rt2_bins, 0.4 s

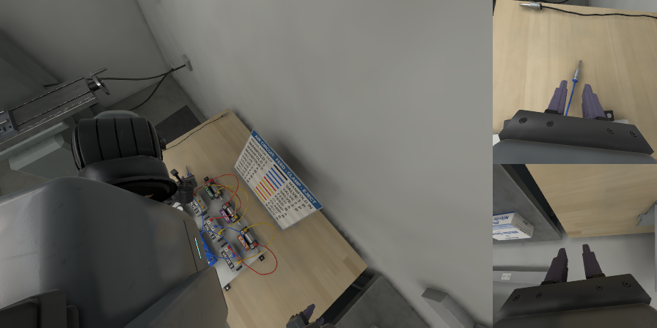R 299 -276 215, 68 1 -73, -18 97 -16, 31. L -8 427 51, -3 64 -77, 100 5 0, 31. Base. Head 68 69. Camera 181 52 965, 14 34 -93, 93 -37 0

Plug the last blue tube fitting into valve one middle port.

0 128 128 128 128 128 128 172 127 148 107 138 129 127 172 128 128 128 128 128
